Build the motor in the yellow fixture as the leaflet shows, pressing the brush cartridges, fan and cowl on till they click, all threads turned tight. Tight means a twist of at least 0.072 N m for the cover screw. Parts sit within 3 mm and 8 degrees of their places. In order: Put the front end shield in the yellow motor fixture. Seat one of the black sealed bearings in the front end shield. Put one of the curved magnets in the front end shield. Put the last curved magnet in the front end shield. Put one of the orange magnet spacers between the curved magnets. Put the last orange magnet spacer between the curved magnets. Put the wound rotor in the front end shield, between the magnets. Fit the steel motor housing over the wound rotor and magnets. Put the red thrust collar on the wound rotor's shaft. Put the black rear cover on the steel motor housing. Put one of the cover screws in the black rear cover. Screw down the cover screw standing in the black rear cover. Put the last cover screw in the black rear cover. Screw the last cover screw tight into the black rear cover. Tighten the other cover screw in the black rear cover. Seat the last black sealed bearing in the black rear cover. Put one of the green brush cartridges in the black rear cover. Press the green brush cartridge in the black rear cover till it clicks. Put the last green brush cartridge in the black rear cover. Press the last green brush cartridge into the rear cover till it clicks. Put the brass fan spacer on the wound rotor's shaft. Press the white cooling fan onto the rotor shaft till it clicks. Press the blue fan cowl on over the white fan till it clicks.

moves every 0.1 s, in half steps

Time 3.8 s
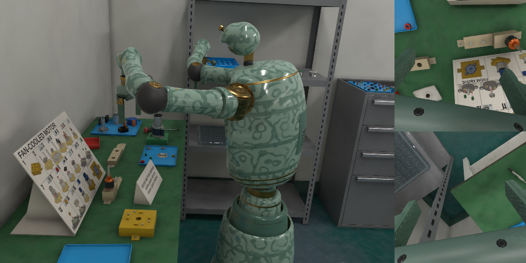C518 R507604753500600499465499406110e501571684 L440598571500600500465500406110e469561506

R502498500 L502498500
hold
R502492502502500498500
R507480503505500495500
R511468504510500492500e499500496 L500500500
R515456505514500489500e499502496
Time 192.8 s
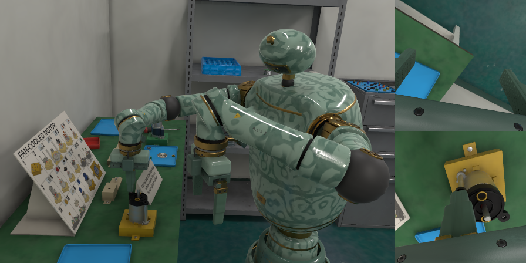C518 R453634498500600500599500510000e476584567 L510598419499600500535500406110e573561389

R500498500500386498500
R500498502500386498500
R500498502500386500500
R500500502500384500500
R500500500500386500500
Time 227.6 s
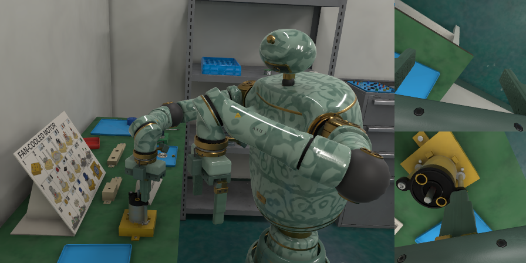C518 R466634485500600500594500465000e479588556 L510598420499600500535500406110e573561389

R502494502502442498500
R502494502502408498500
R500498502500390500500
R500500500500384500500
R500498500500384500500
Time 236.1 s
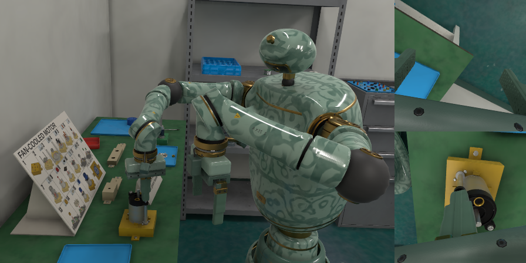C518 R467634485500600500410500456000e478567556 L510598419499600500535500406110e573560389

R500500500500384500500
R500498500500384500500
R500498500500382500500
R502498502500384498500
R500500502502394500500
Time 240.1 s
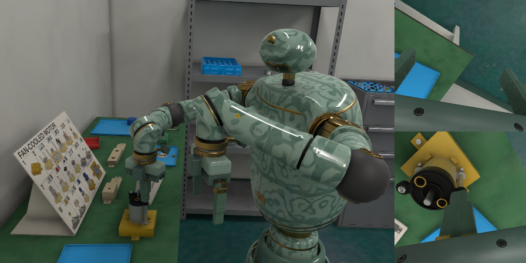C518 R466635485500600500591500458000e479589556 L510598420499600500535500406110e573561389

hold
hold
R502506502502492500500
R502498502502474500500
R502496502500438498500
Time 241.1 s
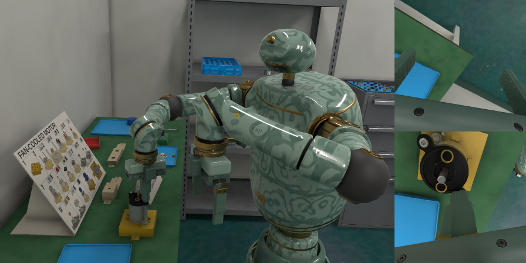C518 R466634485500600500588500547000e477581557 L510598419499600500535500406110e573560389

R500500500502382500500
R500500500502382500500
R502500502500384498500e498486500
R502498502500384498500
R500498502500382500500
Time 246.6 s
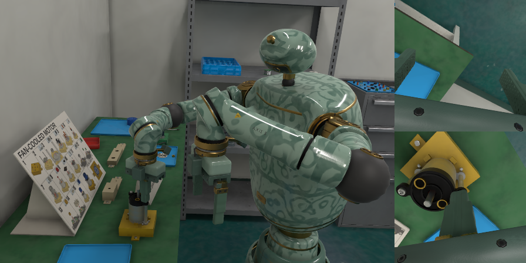C518 R466635485500600500589500455000e479589556 L510598420499600500535500406110e573561389

R502518502502502500500
hold
R502516502
R502508502502492498500
R502500502502474498500
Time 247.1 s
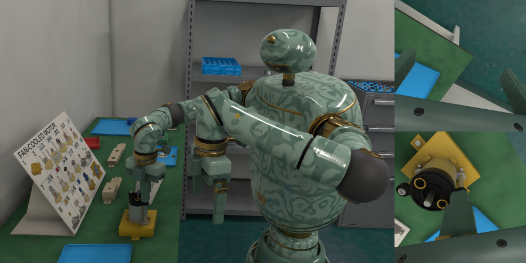C518 R466635485499600500589501455000e479589556 L510598420499600500535500406110e573561389

R502498502500438498500
R502496502500404498500
R500496502500384500500
R500498502500382500500
R500500502500380500500
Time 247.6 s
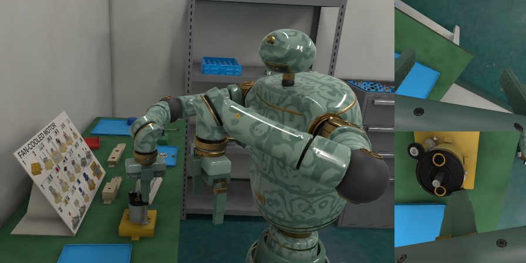C518 R466634485500600500596500528000e478583557 L510598419499600500535500406110e573561389

R500500500500380500500
R502498500500380500500
R502498500500382500500
R500500502502380500500
R500500502502380498500e500486500
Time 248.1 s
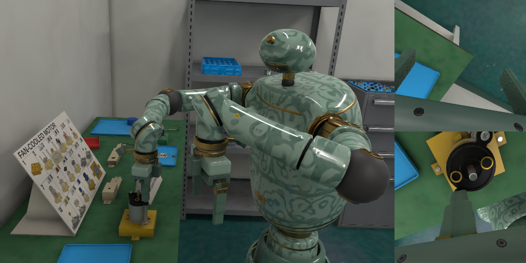C518 R466634485499600500508500600000e477576557 L510598419499600500535500406110e573561389

R500498500500380498500
R500500500500382500500
R500500502500382500500
R502498502500380500500
R500498500500380498500
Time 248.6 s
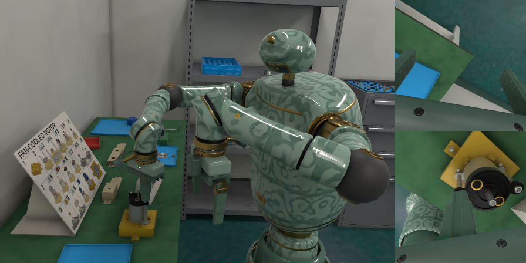C518 R466634485500600500422500562000e477571557 L510598419499600500535500406110e573561389

R500498500500380498500
R500500500500380500500
R502500502500382500500
R502500502500394500500
R500498500500410500500
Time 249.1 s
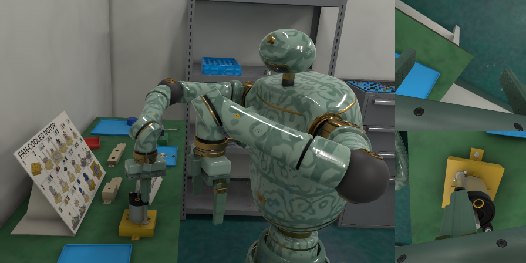C518 R467634485500600500412500452000e477567556 L510598419499600500535500406110e573561389

R500504500500446500500
R500510500500480500500
R500514502
R500518502502506500500
R500518502502536498500
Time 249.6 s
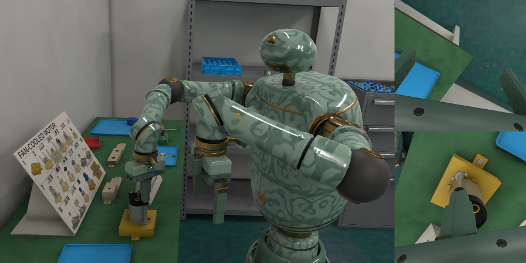C518 R466635485499600500426499433000e478566555 L510598420499600500535500406110e573561389

R500518502500568498500
R500518502500594500500e497528505
R500518502500608500500e497532505
R500518502500616500500
R500518502500616500500
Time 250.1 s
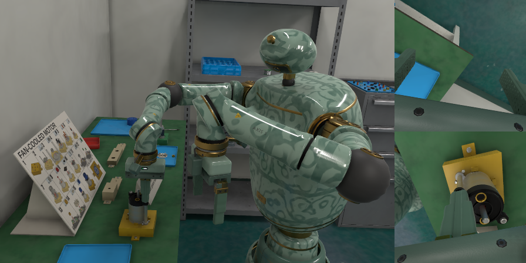C518 R467635485500600499400500498000e477570556 L510598420499600500535500406110e573561389

R500518500502616500500
R500518500502616500500
R500518500500616500500
R498518502500618500500
R498518500500618500500
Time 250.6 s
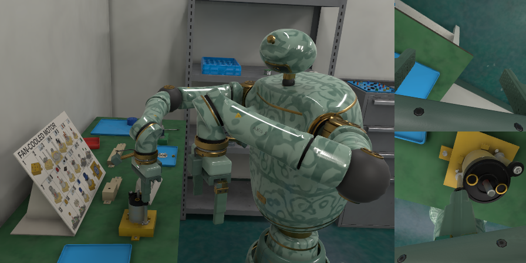C518 R467635485500600500457500590000e477574557 L510598420499600500535500406110e573561389

R498518500500616500500
R498518500500616500500
R498518500500616500500e504538499
R498518500500616500500e504540499
R498518502500616500500
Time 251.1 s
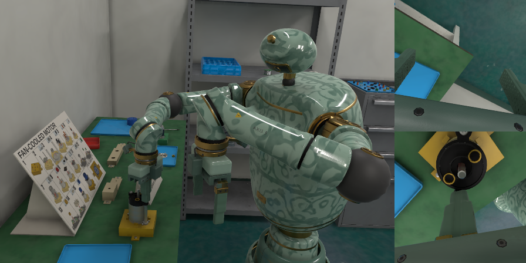C518 R467635485500600499556501583000e477580557 L510598420499600500535500406110e573560389

R498518502502616500500
R498518502502618500500
R498518502500618500500
R498518502500616500500
R498518502500604500500
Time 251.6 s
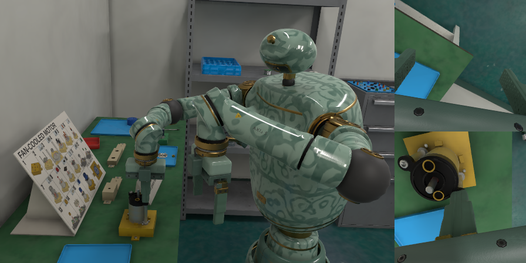C518 R467635485500600500600500494000e478586556 L510598419499600500535500406110e573561389

R500518502500588500500
R500518502500554498500
R500518502502522498500
hold
hold
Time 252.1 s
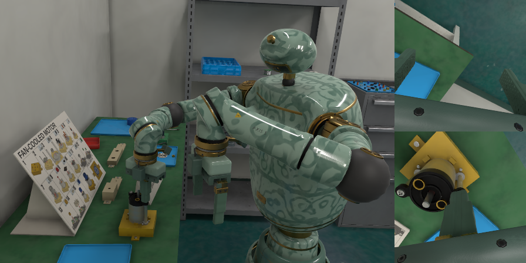C518 R467635485500600500589500454000e479588556 L510598420499600500535500406110e573561389

R500506502500498500500
R500494502500490500510
R502492502500458500507
R502492502500422500500
R504496501502402500503
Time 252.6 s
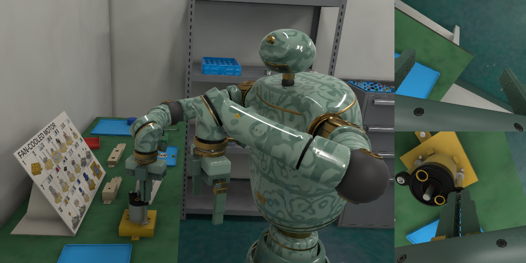C518 R467634485500600500599500484004e478586556 L510598419499600500535500406110e573561389

R502500502502398500506
R502500500500398498500e498486502
R504500499500396498500
R504498501500396500500
R504498501500398500505
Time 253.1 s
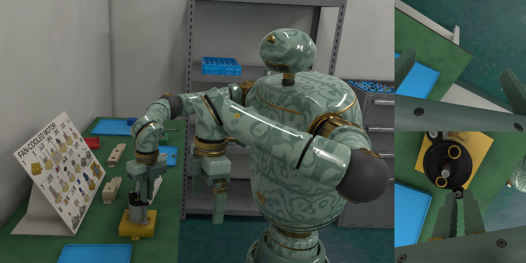C518 R467634485500600500571500571010e478580557 L510598419499600500535500406110e573560389

R504500499500408500500
R504500499500424500500
R502500500500454500500
hold
hold
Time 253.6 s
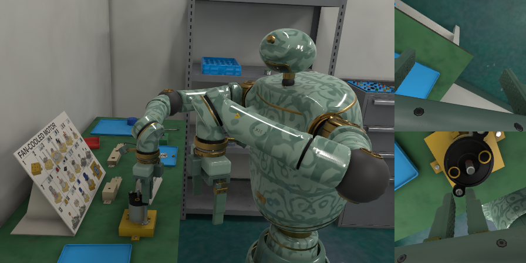C518 R468634485500600500523500597015e477577557 L510598419499600500535500406110e573560389

hold
R502504500
R502510500
R502512500
R500508500
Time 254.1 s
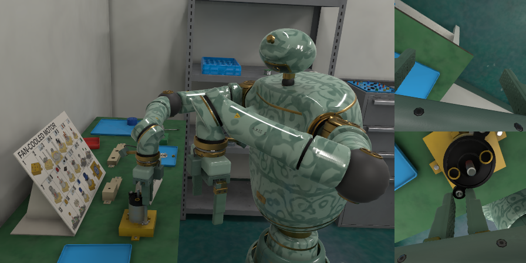C518 R468636485500600500524500597015e477578556 L510598419499600500535500406110e573560389

R500504500
R500502502500500500485
hold
hold
hold
R500502500500502500500
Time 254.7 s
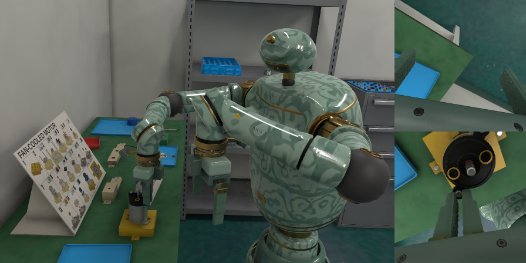C518 R468636485500600500524500597008e477578556 L510598419499600500535500406110e573560389

R500502500500516500500
R500502498500532500500
R500502498500544500500
R498502498500552500500
R498502498500556500500
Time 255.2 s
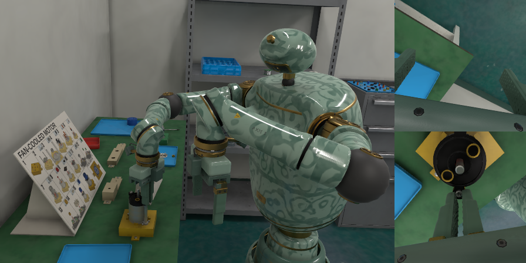C518 R468636484500600500550500586008e478580556 L510598419499600500535500406110e573560389

R498502498500556500500
R498502498500554500500
R498502498500556500500
R498502498498556500500
R498502498498554500500
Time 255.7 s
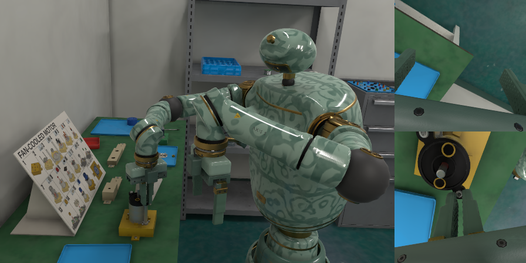C518 R467636484500600500588500548008e478582555 L510598419499600500535500406110e573560389

R498502500500550500500
R498502500500542500500
R500502500500526500500
hold
hold
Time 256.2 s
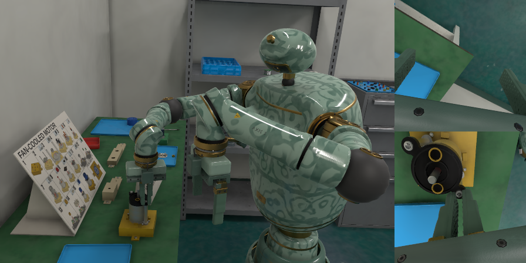C518 R467636484500600500597500525008e478584555 L510598419499600500535500406110e573560389

R500502500500502500510
R500502500500502500506
R500502502500496500500
R500498502500474500500
R503498503500450500500e498496502
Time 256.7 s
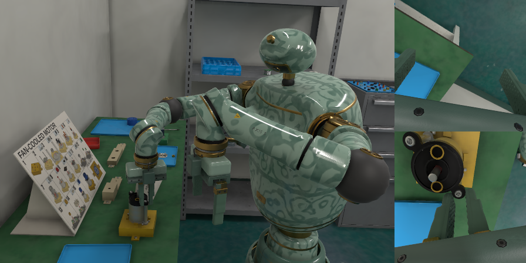C518 R467636484500600500595500532016e478584555 L510598419499600500535500406110e573560389

R503498503500432500500
R503498503500420500500
R501498504500416500497
R499498506500416500500
R497500507500424500500
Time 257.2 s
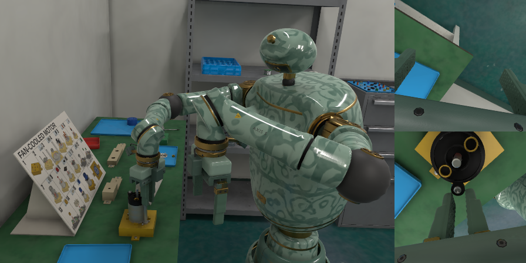C518 R469636484500600500551500586015e478580556 L510598419499600500535500406110e573560389

R495502507500438500492
R495504505500464502492
R497502503500486502495
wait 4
R500500500500500500500
hold
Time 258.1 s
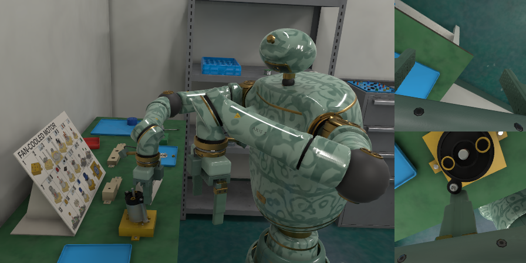C518 R468636485501600500522500597000e477579556 L510598419499600500535500406110e573560389

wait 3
R500498502
R502498502
hold
R504498499
R504498501
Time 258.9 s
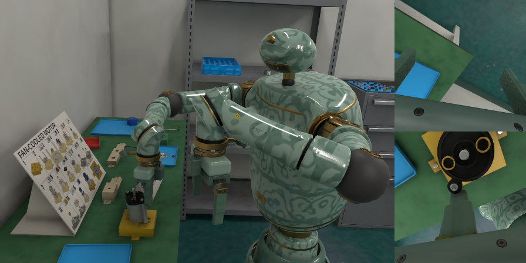C518 R469636485501600500523500597000e477579556 L510598419499600500535500406110e573560389

R504500501
R504500501
R506500501
R508498500
R506498501
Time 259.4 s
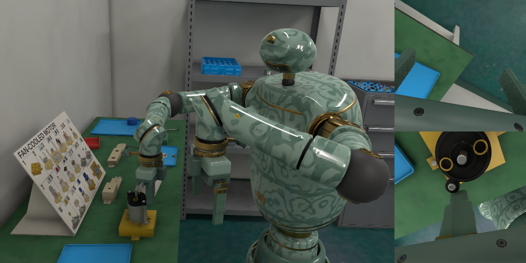C518 R470636485500600500523500597000e477579557 L510598419499600500535500406110e573560389

R506498501
R506500501
R506498501
R506496501
R504488501
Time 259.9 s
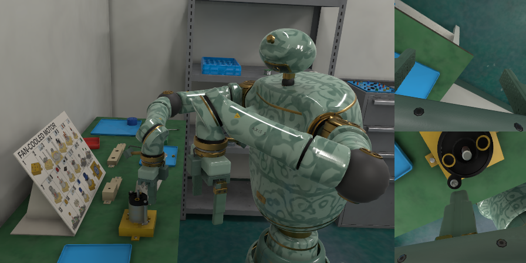C518 R472636485500600500523500597000e477579557 L510598419499600500535500406110e573560389

R502486502
R500488500
hold
hold
hold
R492500502500508500510
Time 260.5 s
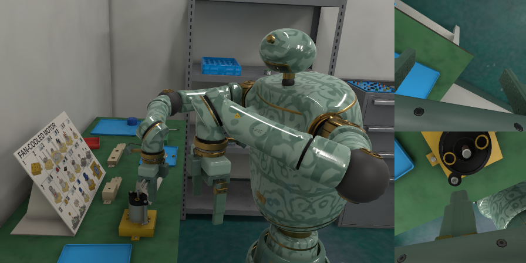C518 R472634485500600500523500597000e477577557 L510598419499600500535500406110e573560389

R484498501500516500515
R480498502500518500500
R482498502500518502500
R488498501500512502500
hold
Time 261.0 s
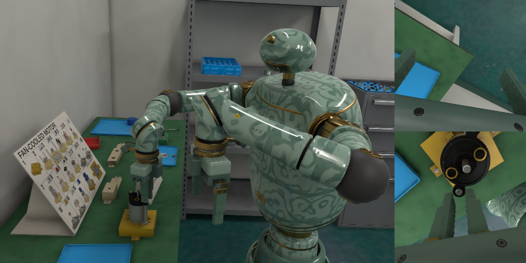C518 R467634485500600500536500593015e477577556 L510598419499600500535500406110e573560389

hold
hold
R500506502
R500510502
R500512502
R500508500
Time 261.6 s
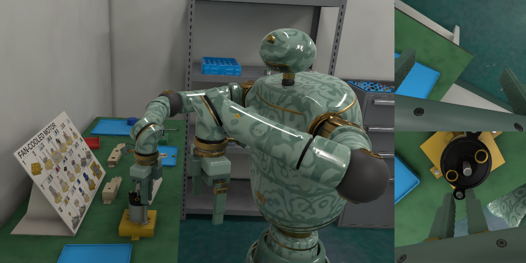C518 R467635485500600500536500593015e477578557 L510598419499600500535500406110e573560389

hold
R502502500500500500485
hold
hold
hold
R502502500500502500500
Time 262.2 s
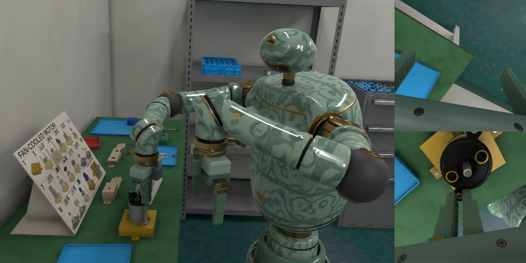C518 R467636485500600500536500593008e477579556 L510598420499600500535500406110e573560389

R502502500500514500500
R500502500500528498500
R500502498500540498500
R500502498500548500500
R500502498500550502500
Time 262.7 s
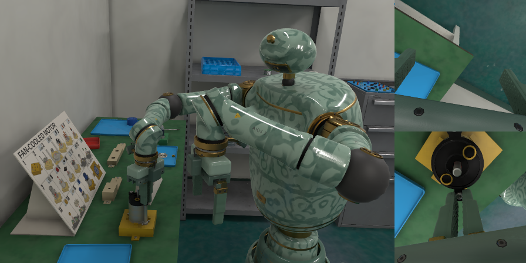C518 R467636485500600500559500580008e478580556 L510598420499600500535500406110e573560389

R500502498500550500500
R500502498498550500500
R500502498498550500500
R500502500500546500500
R500502500500538500500
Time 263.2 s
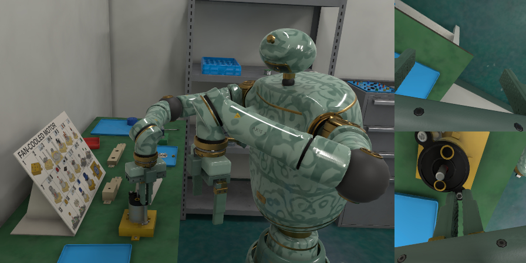C518 R467636484500600500589500545008e478582556 L510598419499600500535500406110e573560389

R500502500500522500500
hold
hold
R500502500500502500510
R500502500500502500506
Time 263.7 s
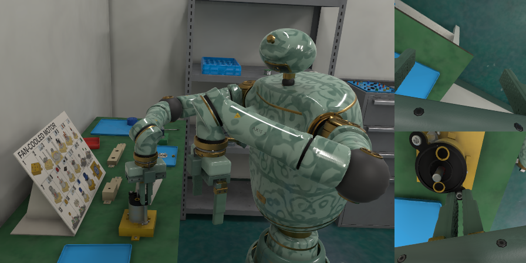C518 R467636484500600500592500539018e478583556 L510598419499600500535500406110e573560389

hold
hold
hold
hold
hold
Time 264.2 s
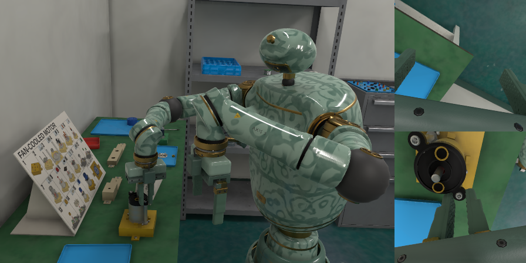C518 R467636484500600500592500539016e478583556 L510598419499600500535500406110e573560389

hold
R500496502500498500500
R500484502500490500500
R500468502500476500496
R497456503500442500500
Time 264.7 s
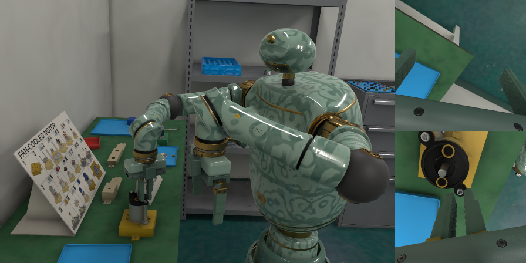C518 R467632485500600500586500551012e478581556 L510598419499600500535500406110e573560389

R495456507500410500500
R490466512500394500500
R485482517500390500500
R482494520500390498500
R482498520502390498497e497486515
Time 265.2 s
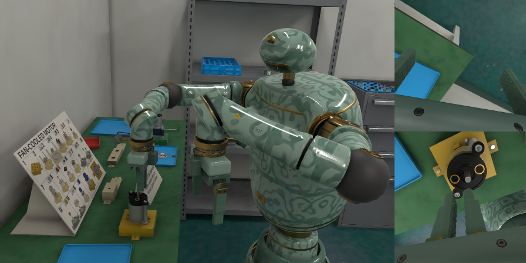C518 R463626488500600500517500599012e477571559 L510598419499600500535500406110e573560389

R482498520500390500500
R480498523500390500500
R480498523500390500500
R480498521500388500500
R482500520500388500500
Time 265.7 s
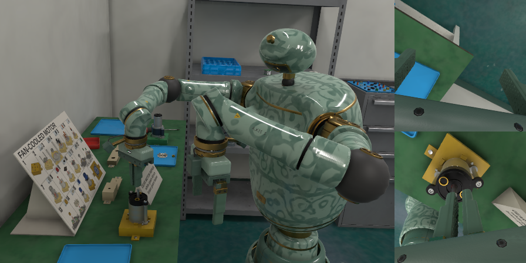C518 R458626494500600500419500558008e476567563 L510598419499600500535500406110e573560389

R482500522500390500492
R484502520502390500500
R483506518500390500500
R488516513500390498500
R494526509500392498500
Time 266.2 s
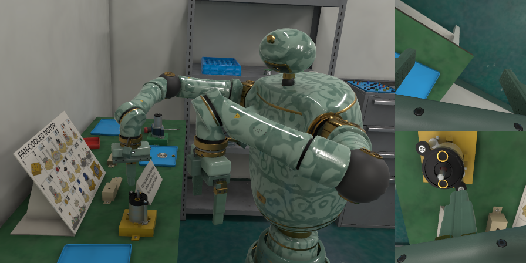C518 R454628498500600500404500472000e476564566 L510598419499600500535500406110e573560389

R497532505500404500500
R500530502500422500500
R502524500500452500500
R502516500
R500512502
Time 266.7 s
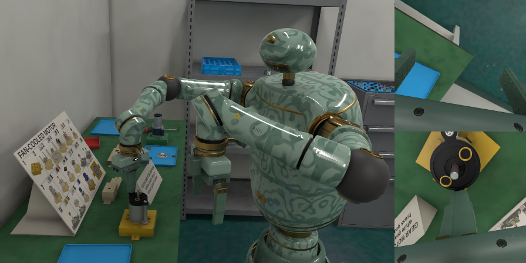C518 R453635498500600500435500424000e476566566 L510598419499600500535500406110e573560389

R500516502502506500500
R500516502502536500500
R500516502500568500500
R500516502500594500500
R500516502500608500500e498526502
